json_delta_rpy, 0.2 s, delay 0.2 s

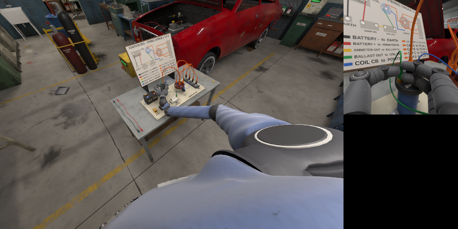R 1050 -353 978, 95 -30 1, -30 -95 0, 2, tips 0 -13 159, 15 9 160, -15 12 160. Base. Camera 122 -38 1723, 56 -26 -79, -43 -90 0

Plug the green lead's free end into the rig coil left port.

{"arm": {"position": {"x": 0.8, "y": 0.1, "z": 2.4}, "grip": 0.00}}
